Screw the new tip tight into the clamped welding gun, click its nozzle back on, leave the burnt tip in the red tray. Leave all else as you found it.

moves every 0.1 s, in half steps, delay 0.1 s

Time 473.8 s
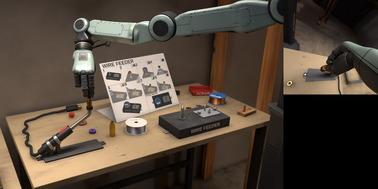C521 R449608542500600500506500400003t520543649i530565649m508565649r486552567e520543540

R500502500500526500500t499496499i500506500m500506500r500500501
R500500500500534500500t499494499i500510500m500508500r500498505
R502500500500538500500t499494500i500510501r500499506
R502500500500540500500t500498501i500505501r500499506
R502500500498540502500t500500501i500500501r501499506
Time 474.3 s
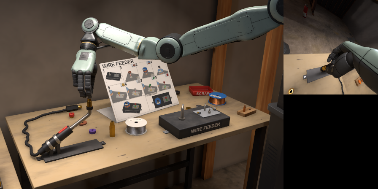C521 R448609541500600501477501403019t519537648i530576650m508574649r486551572e527562539

R502500500500542502500t500502500r501499505
R502502500500552500500r501498505
R500502500500562500500r500499503
R500500500500568500500
R500500500500572500500
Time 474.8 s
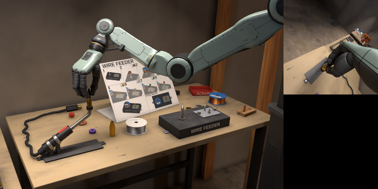C521 R448609542500600500432500426017t519538649i530574650m508574649r487549579e538580536

R500500498500578500500
R500500498500580500500
R500500500500580500500
R500502500500582500500
R500502500502582500500
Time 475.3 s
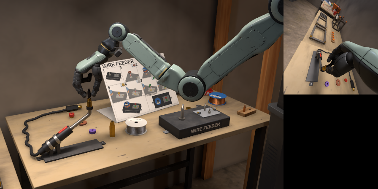C521 R448608541500600499401500485017t519539649i530574650m508574649r487549579e547594526

R500500498502580500500
R500500498502580500500
R500502500502582498500
R500502500502582498500
R498500498502582498500
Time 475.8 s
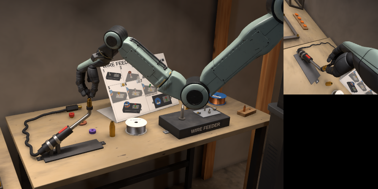C521 R449609542499600499425500566017t519539649i530574650m508574649r487549579e548597514

R498500498502584498500
R500500498500584498500
R500500498500582498500
R500500500502576498500
R500500500502546496500
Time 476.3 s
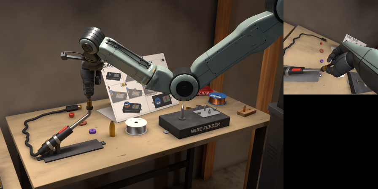C521 R448609541499600500494500600017t519539649i530574650m508574649r487549579e536586507

R500498500500514498500
R502498500
hold
R502500500500500498500
hold
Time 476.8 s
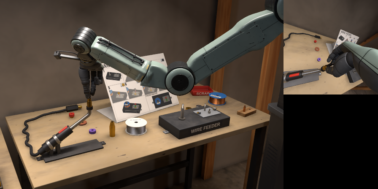C521 R449608541500600500508500600017t519539649i530574650m508574649r487549579e531581506

Rt500503500i500496500m500497500
R500500500t500505500i500494500m500496500
Rm500496500
Rt500504500i500494499m500496500
Rt500504500i500494499m500496500
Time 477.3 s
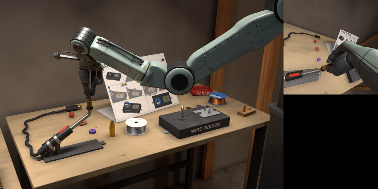C521 R449609541500600500508500600008t520543649i530569650m508570649r487549579e531581506

R500500500500498500500t500504500i500495500m500496500
Rt500499500i500496500m500495500
Rt500503499i500500499m500499500
R500500500500492500500t501508497i499498498m499498498r500500498
R500500500500480500500t501514495i499497498m499497497r500500496
